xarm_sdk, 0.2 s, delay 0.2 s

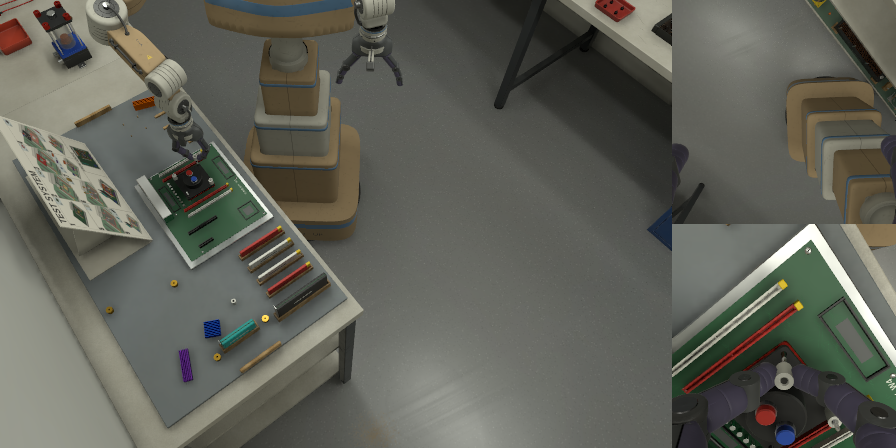R 433 -225 96, 0 0 -100, 0 100 0, 6, tips 0 -12 145, 0 11 146. L 369 255 360, 0 0 -100, 0 -100 0, 126, tips 0 75 146, 0 -74 147. Base. Camera 1314 223 1388, -47 -3 -88, -5 100 0
right.set_servo_cartesian([432.5, -225.4, 96.0, -180.0, 0.1, 179.8])
right.set_gripper_position(42)
right.move_thumb(0.0, -11.7, 145.2)
right.move_index(0.0, 11.1, 145.6)
left.set_servo_cartesian([369.1, 255.4, 360.1, -180.0, 0.1, -0.1])
left.set_gripper_position(850)
left.move_thumb(0.0, 74.6, 146.0)
left.move_index(0.0, -74.0, 146.6)
base.move(0.0, 0.0, 0.0)

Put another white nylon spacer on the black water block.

right.set_servo_cartesian([432.4, -226.4, 92.3, -180.6, -0.4, 179.8])
right.set_gripper_position(0)
right.move_thumb(0.0, -1.7, 140.9)
right.move_index(0.0, -4.5, 138.9)
left.set_servo_cartesian([369.0, 255.4, 360.1, -180.0, 0.2, -0.1])
